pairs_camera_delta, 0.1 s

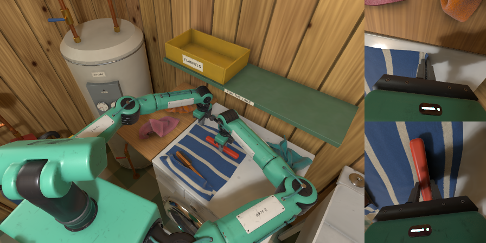R 203 127 1041, 4 66 75, 65 -58 49, 27. L 111 8 1171, 3 66 75, 65 -58 49, 2. Base. Camera 899, -3 -66 -75

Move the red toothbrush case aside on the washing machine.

R: position x=+0 y=+0 z=+1 rotation rx=+0.0 ry=+0.0 rz=+0.0 grip=-2 | L: position x=+0 y=+3 z=+3 rotation rx=-0.1 ry=+0.1 rz=+0.0 grip=-2 | base forward=+0 left=+0 turn_left=+0.0
